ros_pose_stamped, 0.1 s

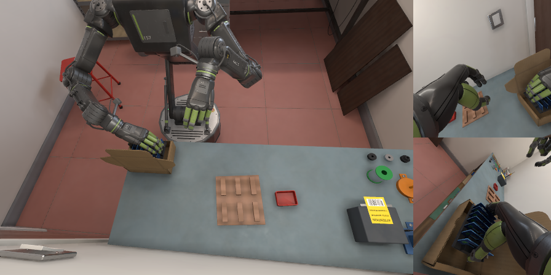R 564 -3 109, 26 9 -96, 1 100 10, 96, tips 16 -20 119, 21 115 120, 4 111 123, -12 112 119, -28 103 103. L 547 206 292, 33 -26 -90, -94 0 -35, 30, tips 15 -24 124, 24 -69 125, 7 -70 125, -10 -40 66, -21 -39 60. Base. Camera 872 327 813, -45 -11 -88, -8 99 -8
right_pose: {position: {x: 0.5641, y: -0.0034, z: 0.1086}, orientation: {x: 0.009, y: 0.990, z: 0.048, w: 0.131}}
right_gripper: {position: 0.0960}
right_thumb: {thumb_x: 0.0157, thumb_y: -0.0204, thumb_z: 0.1190}
right_index: {index_x: 0.0211, index_y: 0.1149, index_z: 0.1198}
right_middle: {middle_x: 0.0040, middle_y: 0.1108, middle_z: 0.1234}
right_ring: {ring_x: -0.0121, ring_y: 0.1117, ring_z: 0.1191}
right_little: {little_x: -0.0280, little_y: 0.1028, little_z: 0.1031}
left_pose: {position: {x: 0.5475, y: 0.2061, z: 0.2920}, orientation: {x: -0.673, y: 0.706, z: -0.216, w: 0.031}}
left_gripper: {position: 0.0303}
left_thumb: {thumb_x: 0.0150, thumb_y: -0.0241, thumb_z: 0.1242}
left_index: {index_x: 0.0238, index_y: -0.0692, index_z: 0.1253}
left_middle: {middle_x: 0.0066, middle_y: -0.0696, middle_z: 0.1249}
left_ring: {ring_x: -0.0100, ring_y: -0.0401, ring_z: 0.0661}
left_little: {little_x: -0.0214, little_y: -0.0391, little_z: 0.0599}
base: {forward: 0.0000, left: 0.0000, turn_left: 0.000}

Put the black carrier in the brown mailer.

right_pose: {position: {x: 0.5669, y: -0.0037, z: 0.0925}, orientation: {x: 0.010, y: 0.990, z: 0.049, w: 0.133}}
right_thumb: {thumb_x: 0.0120, thumb_y: -0.0010, thumb_z: 0.1232}
right_index: {index_x: 0.0201, index_y: 0.0987, index_z: 0.1250}
right_middle: {middle_x: 0.0041, middle_y: 0.1019, middle_z: 0.1251}
right_ring: {ring_x: -0.0117, ring_y: 0.1053, ring_z: 0.1210}
right_little: {little_x: -0.0280, little_y: 0.1028, little_z: 0.1033}
left_pose: {position: {x: 0.5475, y: 0.2058, z: 0.2920}, orientation: {x: -0.673, y: 0.706, z: -0.216, w: 0.031}}
left_gripper: {position: 0.0305}
left_thumb: {thumb_x: 0.0151, thumb_y: -0.0239, thumb_z: 0.1242}
left_index: {index_x: 0.0237, index_y: -0.0687, index_z: 0.1253}
left_middle: {middle_x: 0.0066, middle_y: -0.0697, middle_z: 0.1249}
left_ring: {ring_x: -0.0100, ring_y: -0.0402, ring_z: 0.0654}
left_little: {little_x: -0.0210, little_y: -0.0391, little_z: 0.0601}
base: {forward: -0.0001, left: 0.0000, turn_left: 0.000}
